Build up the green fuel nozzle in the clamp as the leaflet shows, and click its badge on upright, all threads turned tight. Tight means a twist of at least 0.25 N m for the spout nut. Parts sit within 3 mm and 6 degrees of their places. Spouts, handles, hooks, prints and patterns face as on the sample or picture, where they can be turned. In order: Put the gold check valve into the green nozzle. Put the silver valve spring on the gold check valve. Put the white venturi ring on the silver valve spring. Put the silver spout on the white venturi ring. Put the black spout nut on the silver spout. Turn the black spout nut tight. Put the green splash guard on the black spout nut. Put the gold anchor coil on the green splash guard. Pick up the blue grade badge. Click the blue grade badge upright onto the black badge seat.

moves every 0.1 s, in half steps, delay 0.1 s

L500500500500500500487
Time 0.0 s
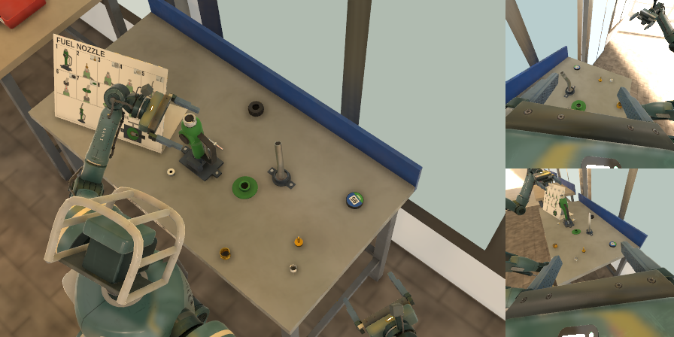C559 R538875390465533587588481543110e504898308 L426876508589533468463512408110e347909480

L508504493500496504500
L518512483501492513477
L537524464499484526500
L555538447498476540481
L568550435499472547500e502474524
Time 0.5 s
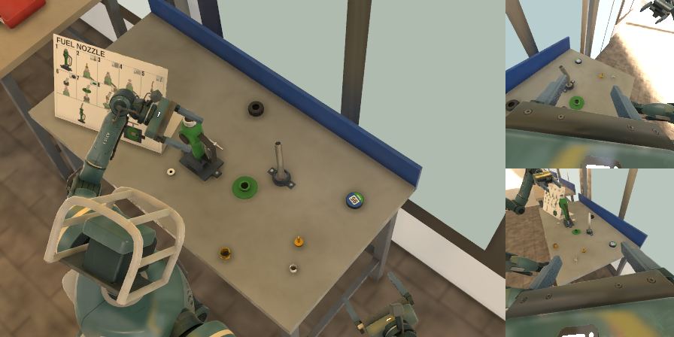C559 R538875391465533587588481543110e504898308 L434881501585548477471505404074e345907481

L574558432499472547482e526472533
L576564432499474542500e552480534
L578570436500476539482e577492529
L579572440500478532500e594506515
L580574442500482528485e599518500
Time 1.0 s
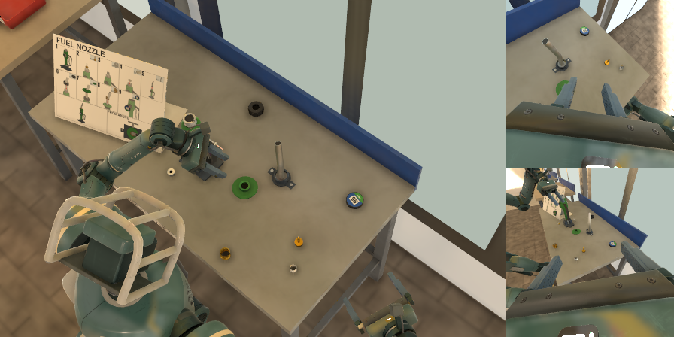C559 R538875391465534587588481543110e504898308 L454898484565576494493498400043e360904488

L579576445500486523500
L578576447501488518496
L579578449503490512500
L580578451502492508500
L580580451500496504500
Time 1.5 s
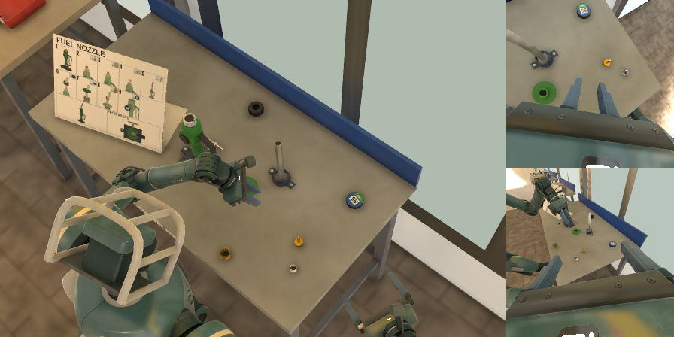C559 R538875390465534587588481543110e504898308 L475918470553585501504499400030e382910482

L583580452501498502500
L581576453e554526450
L578574455501500497500
L564560463500500496500
L545544474
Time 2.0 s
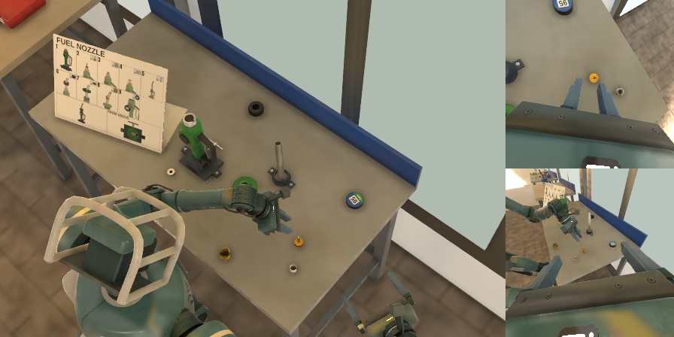C559 R538875390465534587588481543110e504897308 L495937458552585502505500400030e396915470

L524524486501500497500
L509510495
hold
hold
L501506502500500500494
L503514501500500500491
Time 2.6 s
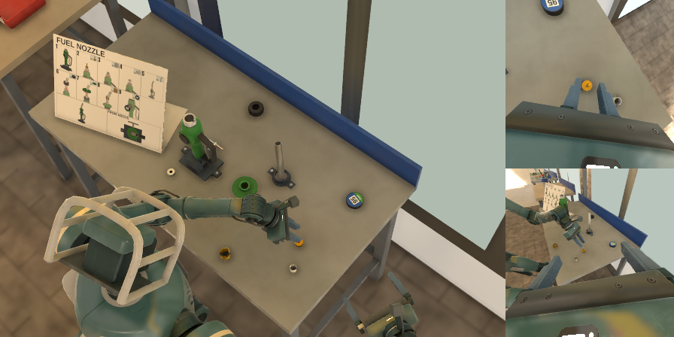C559 R538875390465533587588481543110e504897308 L498940457554584503505500400030e398916468

L505524501
L507530500
L507528500
L504520500
hold
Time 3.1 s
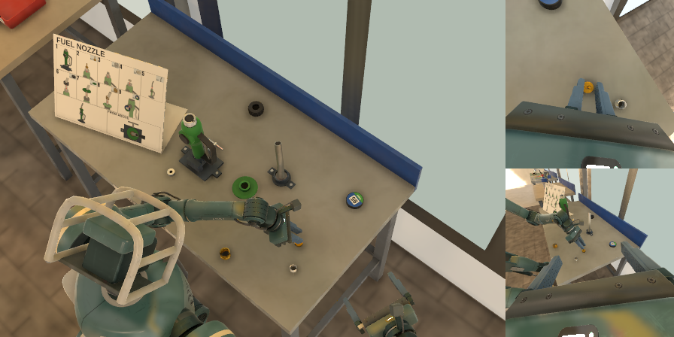C559 R538875390465533587588481543110e504897308 L499946457553585503505500400021e398917467

L502502499
hold
hold
L500500500500500500479
hold
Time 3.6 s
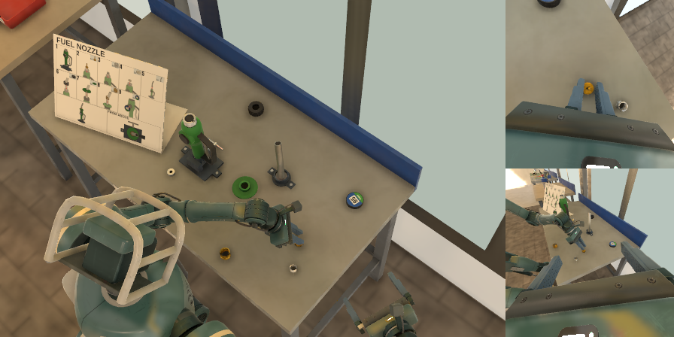C559 R538875390465533587588481543110e504897308 L500947457553584503506500400020e398917466

hold
hold
L500498500
L500490500
L498478504
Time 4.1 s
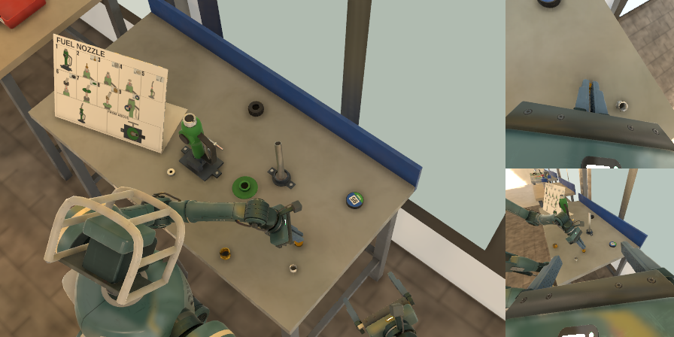C559 R538875390465533587588481543110e504897308 L500947457553585503505500400005e398917467

L487460514500496500500
L473446525502492499500
L454438543501486497500
L437436558501482497500
L425432567502482496500e447492536
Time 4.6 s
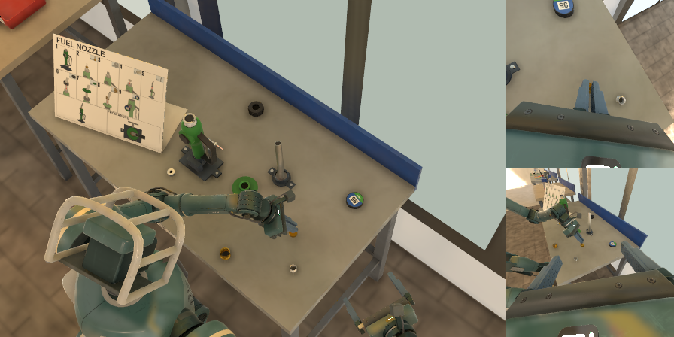C559 R538875390465533587588481543110e504897308 L492934464554584507513500401006e392915473

L424428568503482498500e447490533
L421426567502482499500
L421426567500482500500
L423426566500484500500
L423424566502486499500
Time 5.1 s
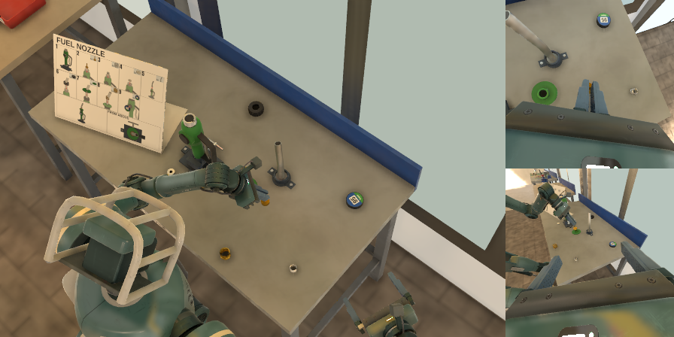C559 R538875390465533587588481543110e504898308 L472915481554582517528501404006e378910483

L423424566502486499500e442448548
L423426566499486498500e437444546
L422426569497486499500
L419430568498486501500e431440533
L418434569499486503500e427434529
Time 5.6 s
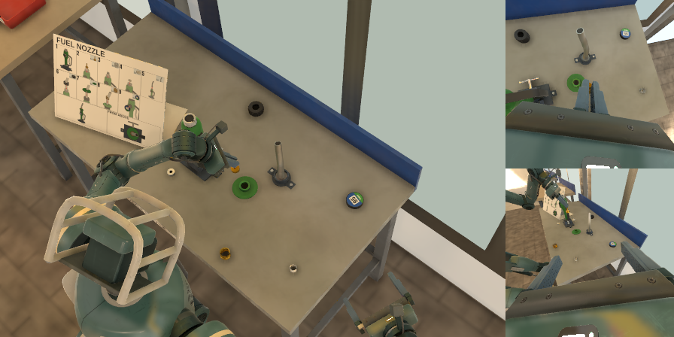C559 R538875390465533587588481543110e504898308 L452896498552582523540501408006e362896493

L417436572498488501500e425438518
L416446574498488501500e417436509
L414454575497488502500e418438502
L414464578498488504500e424450493
L421476574498490504500e439466487
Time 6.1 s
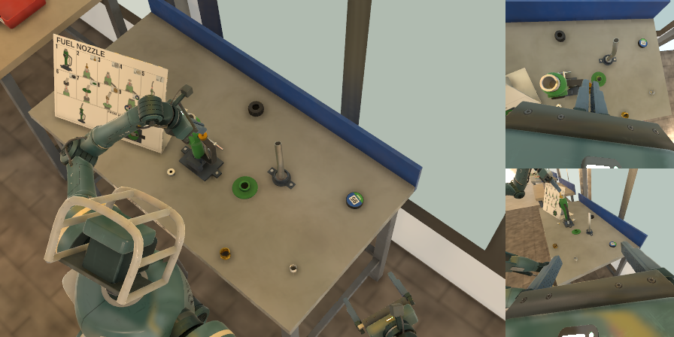C559 R538875390465533587588481543110e504898308 L429881517548583527550500413006e342880495

L438490557498492504500e455480487
L459496538499494503500
L481500518
hold
hold
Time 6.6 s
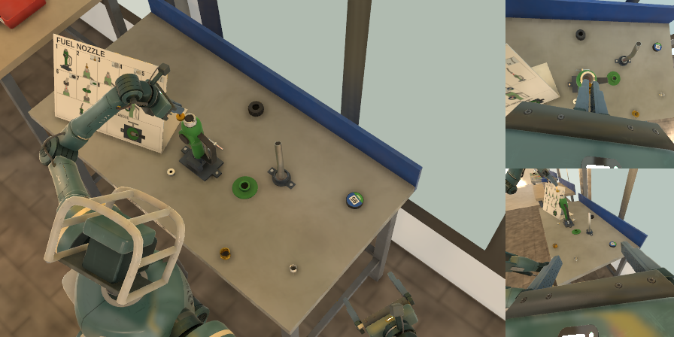C559 R538875390465533587588481543110e504898308 L418879528545585529555500416006e335877493

hold
L507504505
L515508510
L522514515
L525518515
L519520512
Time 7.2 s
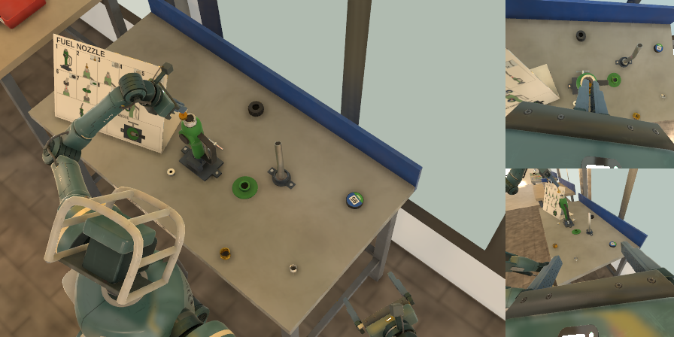C559 R538875390465533587588481543110e504898308 L421882530545585529555500416006e339879494

L508520507
L501520502
L500522500
L500528500
L500532500
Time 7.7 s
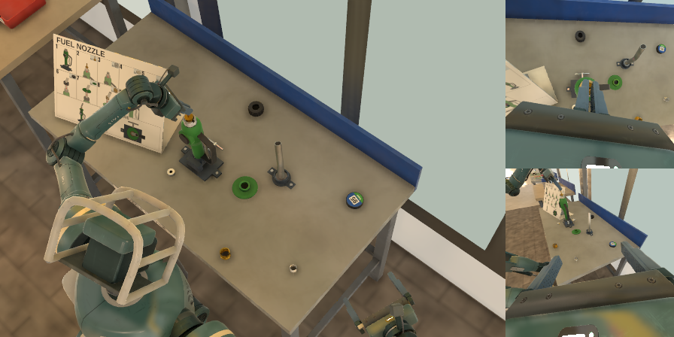C559 R538875390465533587588481543110e504897308 L423887532545585529555500416006e338881493

L500526500
L500518500
hold
hold
hold
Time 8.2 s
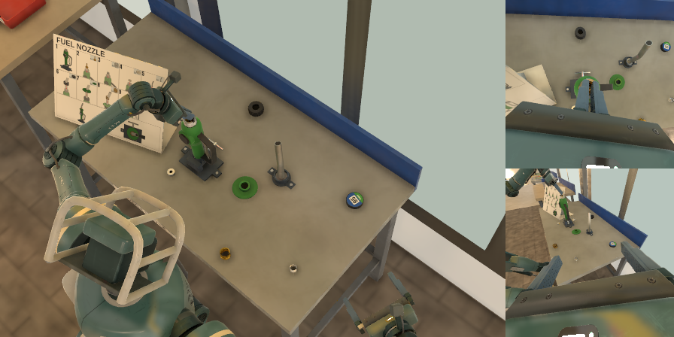C559 R538875390465533587588481543110e504897308 L423892532545585529555500416006e337881492

L500500500500500500512
hold
hold
hold
L499494498
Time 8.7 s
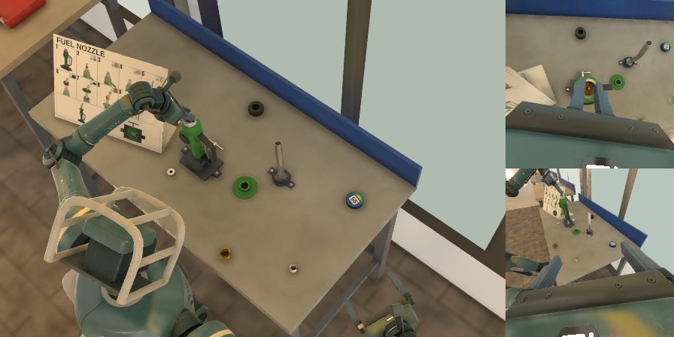C559 R538875390465533587588481543110e504898308 L423892532545585529555500416018e337881492

L496484498
L501472486500504500503
L513464467500510500500
L533470441500520500504
L556488417500532500500
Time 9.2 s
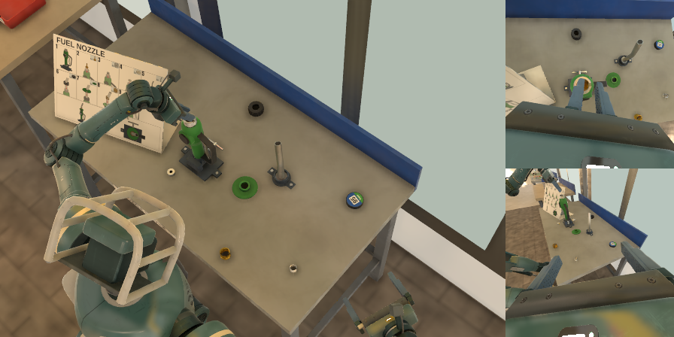C559 R538875390465533587588481543110e504897308 L425886525547585526548500413025e339880494

L569510400500540500504
L575530394500542500500e554538505
L576546396499540498504e557546499
L576558400497538499500
L572566405498536501503
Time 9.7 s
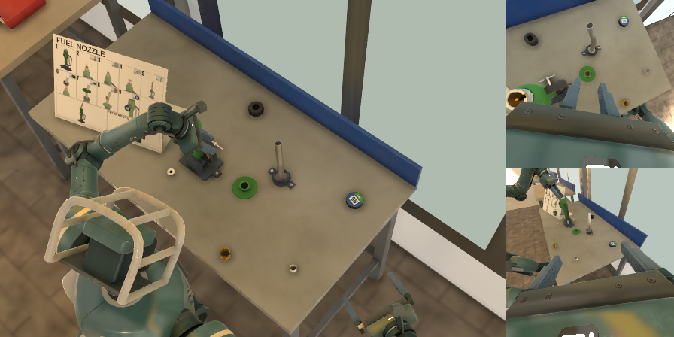C559 R538875391465533587588481543110e504898308 L444894498553585508515500401033e353890495

L570572410500536500500
L570576413500534500504
L566582415500530500500
L564582416499528498500
L567582417499526498500
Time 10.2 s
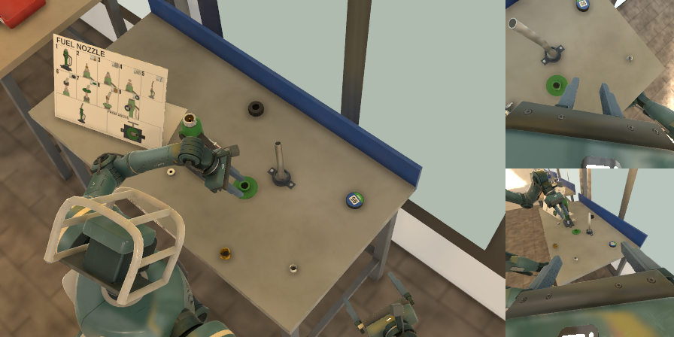C559 R538875390465534587588481543110e504898308 L462914475553585492485500401040e367902489

L567580417500524500500
L568578414500524500500
L568574414502522499503e562540455
L568572414502520499500
L569568411500520500500
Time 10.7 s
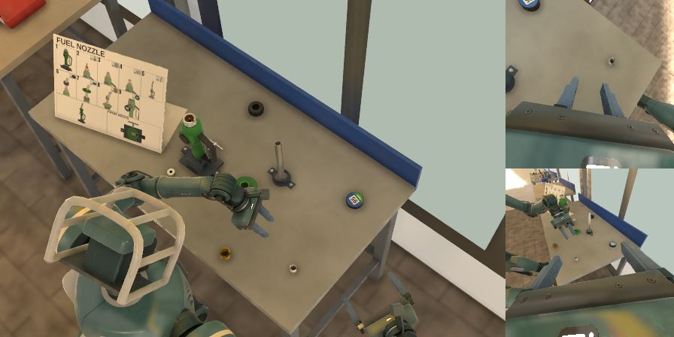C559 R538875391465534587588481543110e504897308 L481935453550585482465500406043e384912479

L568560414499518498500
L558546425499514498500
L540532446500508500500
L523516472500504500500
L510506489
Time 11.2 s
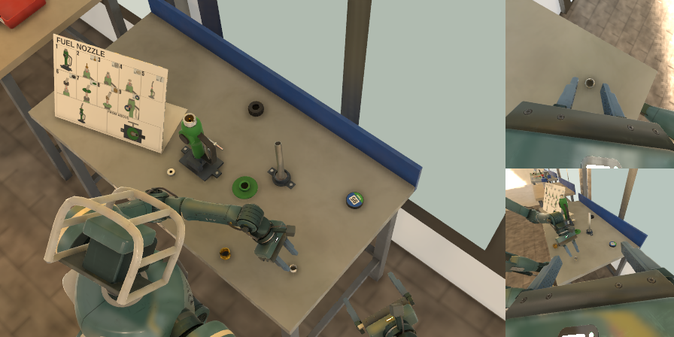C559 R538875390465533587588481543110e504897308 L493945436548585476454500411043e397915470

hold
hold
L500506500500500500494
L502514499500500500491
L505522497
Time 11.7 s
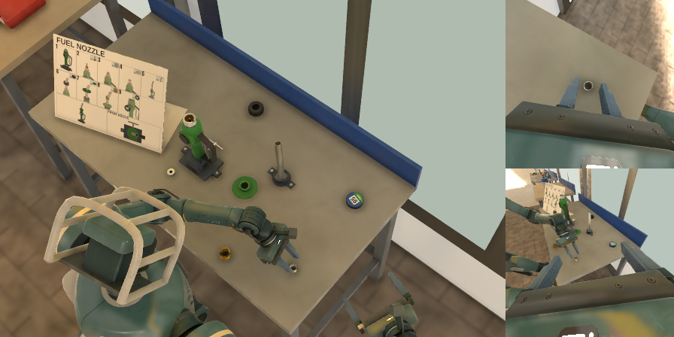C559 R538875390465533587588481543110e504898308 L494947435548584476454500411034e397916469

L505528497
L505526497
L503518498
L502508499
hold
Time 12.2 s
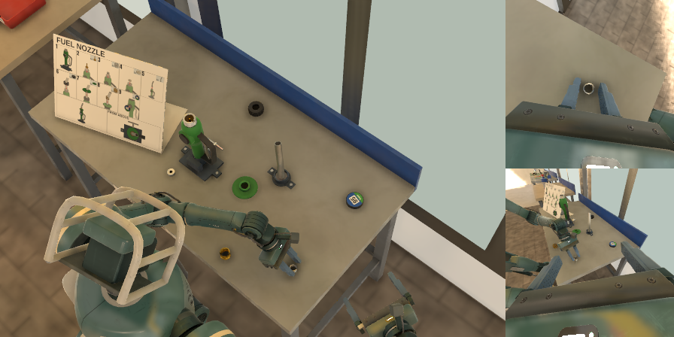C559 R538875390465533587588481543110e504898308 L495952435548584476454500411034e397917468

hold
L500500500500500500466
hold
hold
hold
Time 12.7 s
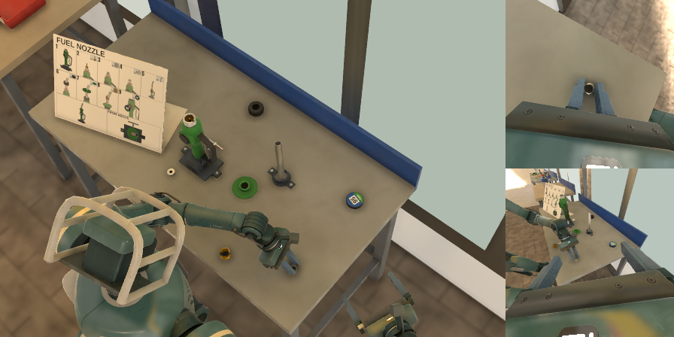C559 R538875390465533587588481543110e504898308 L495952435548584476454500411020e397917468

L500498500
L500488500
L499476503502496499500
L492452514503486498500
L484432528507474496500e490498511
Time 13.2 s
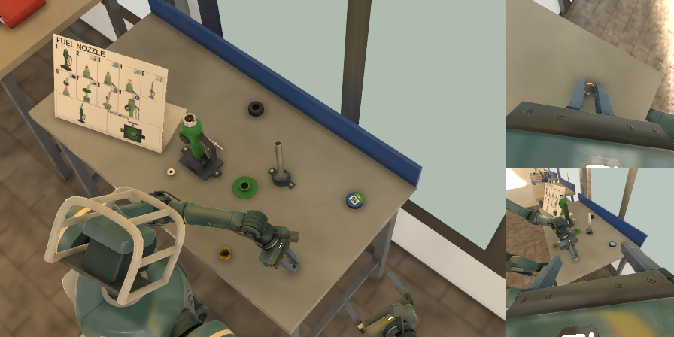C559 R538875390465533587588481543110e504898308 L494947436549584479458502409019e397916469

L470412548512456493500e484500512
L457406562514442492500e480498514
L448398574511438491500
L441400581508442493500e483466547
L434408585505450493500e475436580
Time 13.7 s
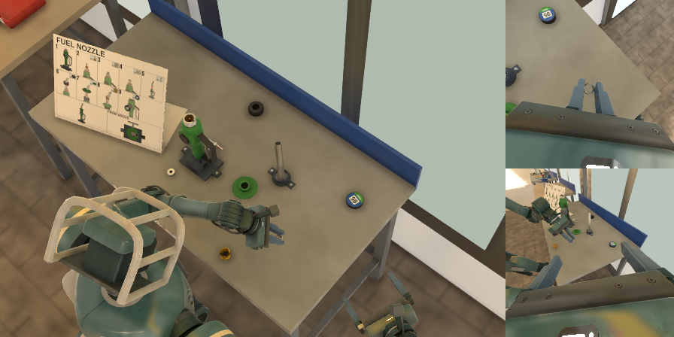C559 R538875390465533587588481543110e504898308 L483922452557581512504511401019e392913475

L427416589501458495500e459410596
L422426592498464497500e440416584
L418434594495470499500e426436559
L417444595493474500500
L415446601494478501500
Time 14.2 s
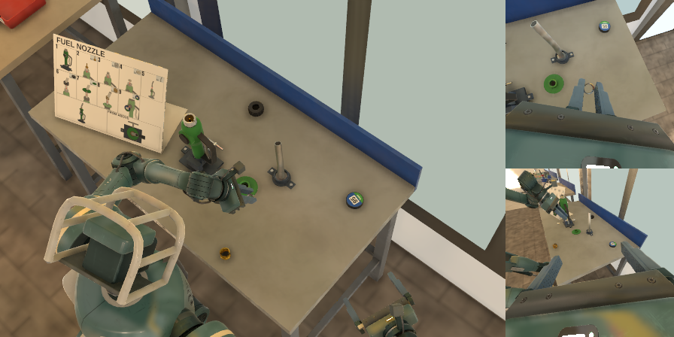C559 R538875390465533587588481543110e504898308 L462904476554580528535509407019e375895493

L415452601494482501500
L414458599494484501500
L414462599494486501500
L413464602494488501500
L413466602494490501500
